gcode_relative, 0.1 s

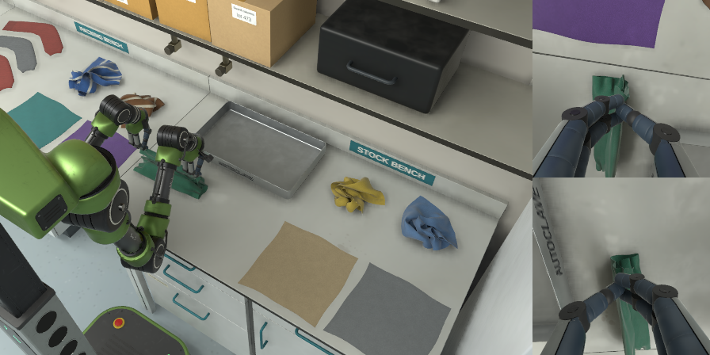R 537 -90 102, 0 0 -100, -100 0 0, 0, tips 0 -4 145, 12 1 145, -12 3 147. L 536 145 102, 0 0 -100, 100 5 0, 0, tips 0 2 145, 12 -5 147, -12 -2 147. Base. Camera -282 -909 1437, 53 35 -77, 54 -84 -1

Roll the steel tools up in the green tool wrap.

T1 G91 G1 X-6.4 Y-0.4 Z1.3
T2 G91 G1 X-6.6 Y-0.3 Z0.8 A0.0 B0.0 C0.0 S0.6
